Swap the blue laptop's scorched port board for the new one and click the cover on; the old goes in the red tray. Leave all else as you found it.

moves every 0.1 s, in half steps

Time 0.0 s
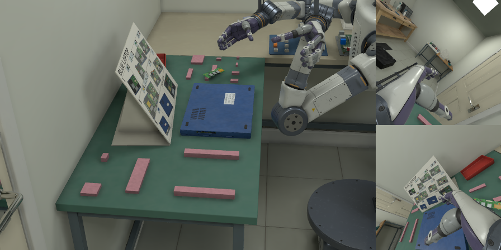C532 R539684692478521405405519526096t515488623i521606624m504606625r487607622l472604602e625692793 L563637562414514451451500587096t515512623i521394624m504394625r487393622l472396602e573710595

hold
B500503500
B500510500
B500521500
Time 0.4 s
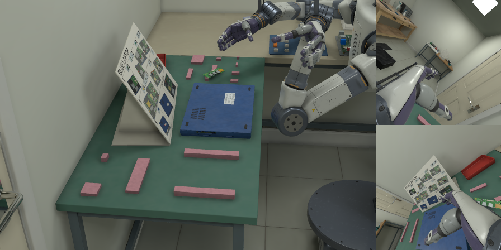C532 R539684691478520405405519526096t515488623i521606624m504606625r487607622l472604602e624692791 L563636561414514451451500587096t515512623i521394624m504394625r487393622l472396602e573710593

B500533500
B500543500
B500551500
B499557500
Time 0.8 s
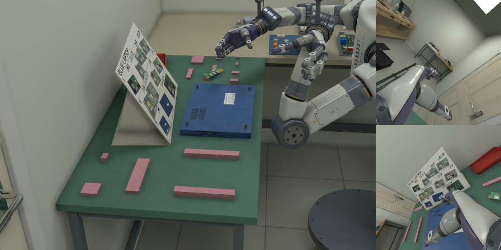C532 R536684671478520405405519526096t515488623i521606624m504606625r487607622l472604602e622692774 L560637541414514451451500587096t515512623i521394624m504394625r487393622l472396602e570710577

B499563500
B500567500
B500570499
B500569499
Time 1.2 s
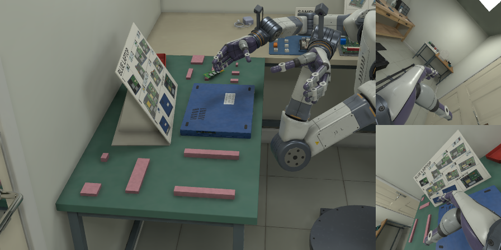C532 R531684643477521405405519526096t515488623i521606624m504606625r487607622l472604602e618692747 L555637513414514451451500587096t515512623i521394624m504394625r487393622l472396602e566710550

B500568500
B499564500
B499559500
B500553500
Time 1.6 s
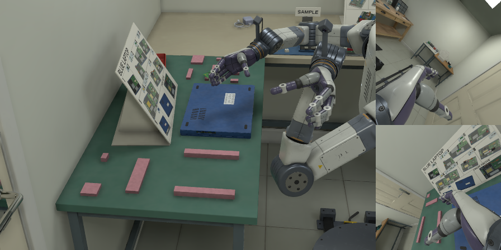C532 R528684617477521405405519526096t515488623i521606624m504606625r487607622l472604602e614692720 L552637486414514451451499587096t515512623i521394624m504394625r487393622l472396602e562710523

B500546500
B500537500
B500527500
B500516500
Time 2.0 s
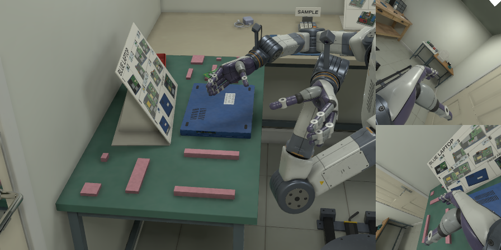C532 R525684603477521405405519527096t515488623i521606624m504606625r487607622l472604602e612692704 L550637472414514451451499587096t515512623i521394624m504394625r487393622l472396602e560710506

hold
hold
hold
hold
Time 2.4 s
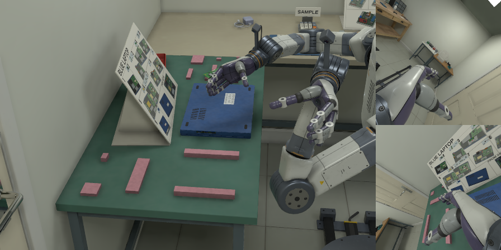C532 R525684603477520405405519526096t515488623i521606624m504606625r487607622l472604602e611692703 L549637472414514451451500587096t515512623i521394624m504394625r487393622l472396602e560710505

hold
hold
hold
hold
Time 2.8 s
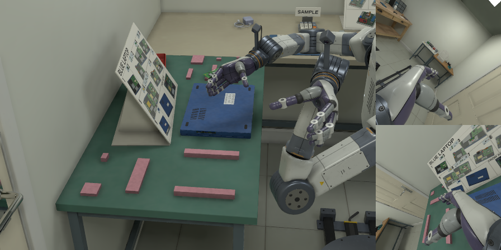C532 R525684602477521405405519526096t515488623i521606624m504606625r487607622l472604602e611692702 L549637472414514451451500587096t515512623i521394624m504394625r487393622l472396602e560710505

Lm500503500
Li498500500m500520498r500513502l500503502
Li496500500m501547483r501546492l502524507
Li495500500m502556459r502561468l506556494
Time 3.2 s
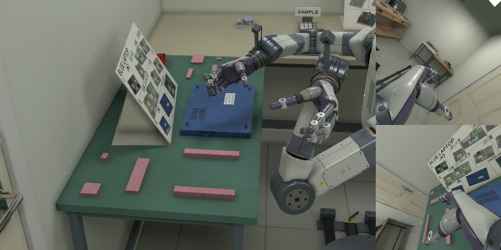C532 R525684602477521405405519526096t515488623i521606624m504606625r487607622l472604602e611692702 L549637472414514451451500587085t515512623i518395624m505430616r488425620l473411608e560710505

Lm502539454r502550450l507561465
Li498500500m501515467r501520456l504538454
Lr501504475l501510464
Lm500501496l500499488
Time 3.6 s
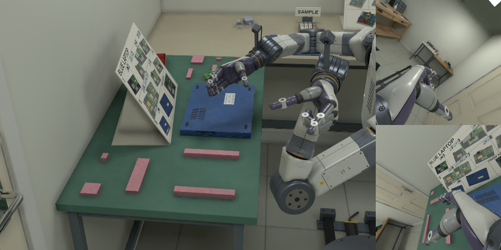C532 R525684602477521405405519526096t515488623i521606624m504606625r487607622l472604602e611692702 L549637472414514451451500587072t515512623i516395624m506456575r490459568l478462563e560710505

Ll501500498
Rm500497500 Lr500500498l501500498
Ri498500500m500480498r500487501l500497502 Lr500500499l501500498
Ri496500500m501453483r500460494l502476507
Ri495500500m502444459r502439468l506444494 Ll500499499
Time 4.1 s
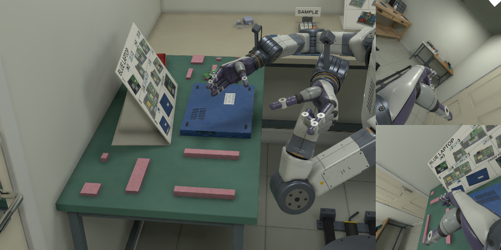C532 R525684602477521405405519526091t515488623i519606624m504583622r487590622l472598606e611692702 L549637472414514451451500587072t515512623i516395624m506457574r490460566l479462561e560710505

Rm502461454r503449451l507439465
Ri498500500m501484467r502475457l504462454
Rr501495478l501490464
Rl500501488
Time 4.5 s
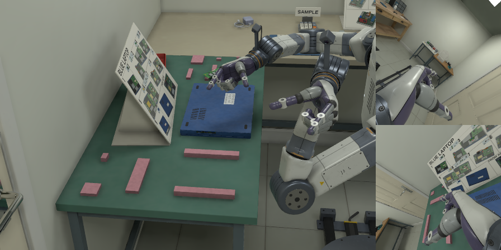C532 R525684602477521405405519526071t515488623i516605624m506543576r490540572l478538565e611692702 L549637472414514451451500587072t515512623i516395624m506457574r490460566l479461560e560710505

Rr500500494l501501495
hold
R500498500497500499500r500500498
R501496497492498497500r500501499
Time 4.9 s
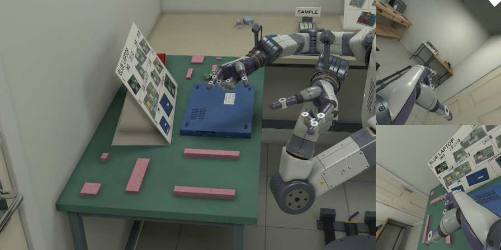C532 R525684602477520405405519526072t515488623i516605624m506543575r490540567l479539560e611692702 L549637472414514451451500587072t515512623i516395624m506457574r490460566l479461560e560710505

R503492497488498492500
R503490497483498490500
R503486497478496488500
R503482497472496484500
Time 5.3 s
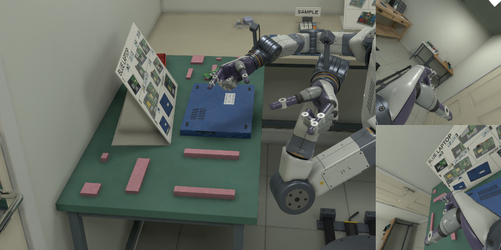C532 R526683602479513403406526523072t515488623i516605624m506543575r490540566l479539560e612693702 L549637472414514451451500587072t515512623i516395624m506457574r490460566l479461560e560710505

R504476498466496481500e503494503
R502470499461496479500
R499466503458496476500
R496460506453496474500e503498503
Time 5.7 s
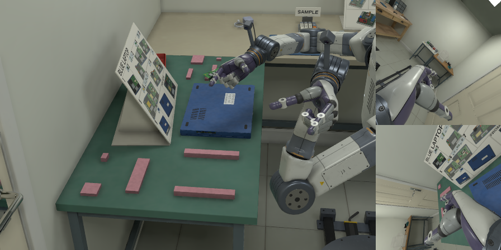C532 R526676601483490402411544511072t515488623i516605624m506543575r490540566l479539560e612692703 L549637472414514451451500587072t515512623i516395624m506457574r490460566l479461560e560710505

R494454511447496472500e503496503
R491450519442498470500e503494503
R485446528437500468500e506498504
R478444537434500465500e506498504
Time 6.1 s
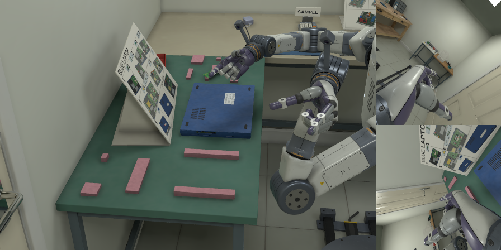C532 R525667604480462410420560493072t515488623i516605624m506543575r490540566l479539560e613691703 L549637472414514451451500587072t515512623i516395624m506457574r490460566l479461560e560710505

R472444548429502464500e506498504
R466446559426504461500e506498504
R460448571421506461500e506498504
R454452584419508460500
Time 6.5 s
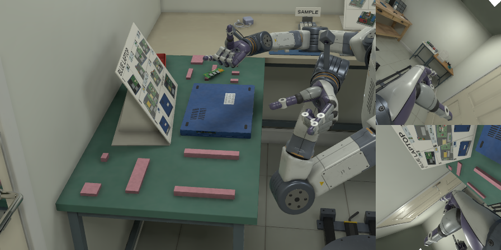C532 R518653617463429441438567459072t515488623i516605624m506543575r490540566l479539560e614691704 L549637472414514451451500587072t515512623i516395624m506457574r490460566l479461560e560710505

R450462594416512459500
R447476602413512458500
R446490611411514457500
R445506618410516455500e509498505
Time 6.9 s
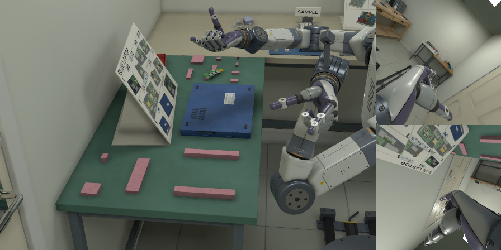C532 R508648635441421483449553432072t515488623i516605624m506543575r490540566l479539560e615690705 L549637472414514451451500587072t515512623i516395624m506457574r490460566l479461560e560710505

R448522621410518455500e509496505
R453538621409520453500e505500502
R460554618409522453500
R468570611411524452500
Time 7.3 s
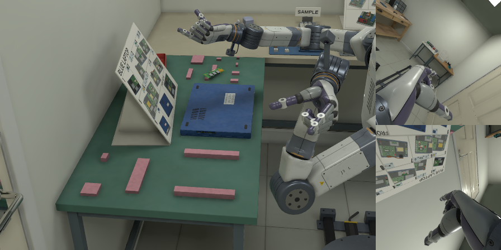C532 R498653660421447532451521415072t515488623i516605624m506543575r490540566l479539560e617690706 L549637472414514451451500587072t515512623i516395624m506457574r490460566l479461560e560710505

R478584600411526452500
R489594589413526451500e505498502
R500598574416526453500
R508594562416524453500
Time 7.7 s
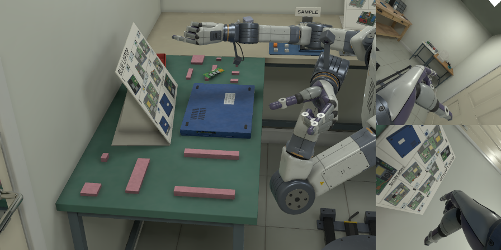C532 R494674682423509563437487424072t515488623i515605624m506543575r490540566l479539560e618689706 L549637472414514451451500587072t515512623i516395624m506457574r490460566l479461560e560710505

R515582548413524458500
R519564535409522464500
R521550524411524467500
R528540525415524468500e507486506
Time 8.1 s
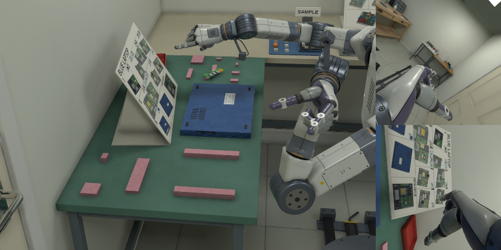C532 R497689689438557554423468445072t515488623i515605624m506543575r490540566l479539560e619688707 L549637472414514451451500587072t515512623i516395624m506457574r490460566l479461560e560710505

R536536530422526467500e513480510
R544534538428526467500
R548528537435526468500
R549520530440524470500
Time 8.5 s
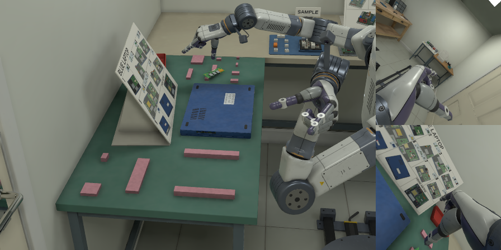C532 R506698695464591521407468481072t515488623i515605624m506543575r490540566l479539560e623685709 L549637472414514451451500587072t515512623i516395624m506457574r490460566l479461560e560710505

R549512523443522472500
R545506516446518475500
R541500511452514479500
R537496506457512481500
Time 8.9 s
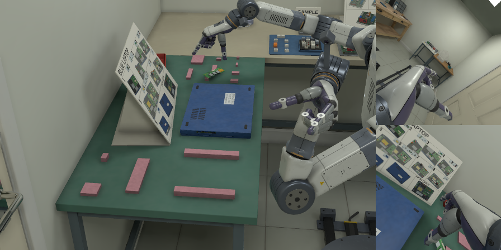C532 R515700697479598494402479501072t515488623i515605624m506543575r490540566l479539560e627684711 L549637472414514451451500587072t515512623i516395624m506457574r490460566l479461560e560710505

R533492506463512483500
R529490503466510486500
R524490501471508488500
R522490500477504490500
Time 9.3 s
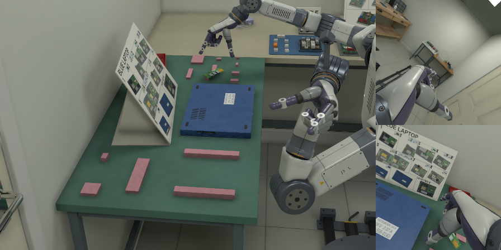C532 R522698697488595471401491512072t515488623i515605624m506543575r490540566l479539560e629683712 L549637472414514451451500587072t515512623i516395624m506457574r490460566l479461560e560710505

R515490500482502492500
R512494502487502495500
R507496501
hold
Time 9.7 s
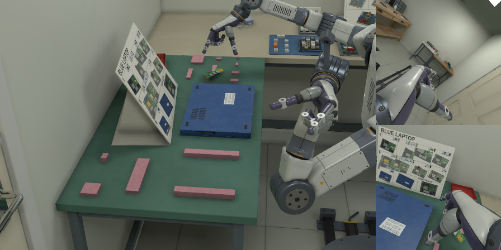C532 R525697696492591460401498515072t515488623i515606624m506543575r490540566l479539560e630682712 L549637472414514451451500587072t515512623i516395624m506457574r490460566l479461560e560710505

hold
R499500498
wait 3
L499498503
L499496507498500501500
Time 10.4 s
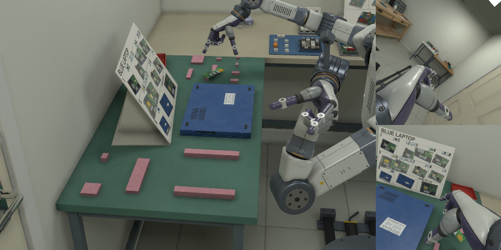C532 R525696696492591460401498515072t515488623i515605624m506543575r490540566l479539560e630682712 L549637472414514451451500587072t515512623i516395624m506457574r490460566l479461560e560710505

L498492512494500502500
L498490516493500503500e501502493
L496486521490500502500e501500491
L494484526488500503500e501498491
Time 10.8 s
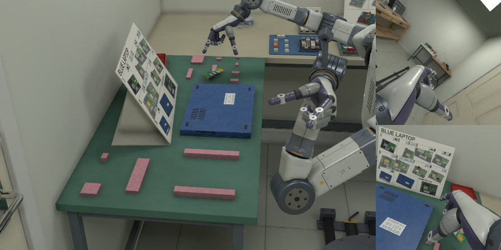C532 R525696696492591460401498515072t515488623i515605624m506543575r490540566l479539560e630682712 L549635475414511451451503587072t515512623i516395624m506457574r490460566l479461560e560710504

L494482533484500504500e503500492
L494480539483500507500e503500490
L493480546482500508500e502500488
Re503494501 L493480551482500508500e500498489
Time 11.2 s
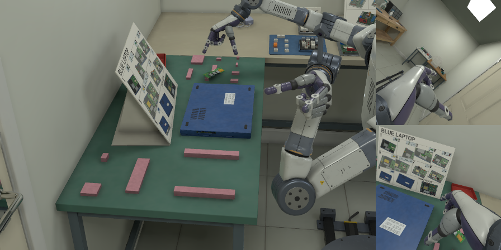C532 R525696696492592460401498515072t515488623i515605624m506543575r490540566l479539560e630682712 L548631482414502450450510586072t515512623i516395624m506457574r490460566l479461560e560710503

L491482558477502507500e504498488
L492482564475502508500e503500486
L492486570473504509500e505500485
L493488577471504510500e504500483
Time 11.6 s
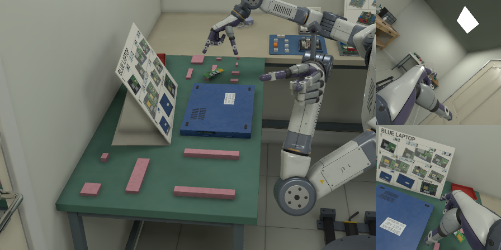C532 R525696696492591460401498515072t515488623i515606624m506543575r490540566l479539560e630682712 L546627494413490451450521584072t515512623i516395624m506457574r490460566l479461560e560710500

L492494581470506510500e506500482
L495500587468508511500e505502481
L496508590466508512500e506500478
L498516596464510513500e508500477
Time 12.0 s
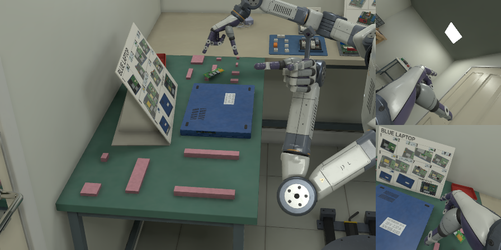C532 R525697696492592460401498515072t515488623i515605624m506543575r490540566l479539560e630682712 L545626511413474458451535580072t515512623i516395624m506457574r490460566l479461560e561710497

L499524598461512512500e509500475
L501534603460516512500e509500475
L500540610456520514500e510500472
L499542628445526518500e511496469
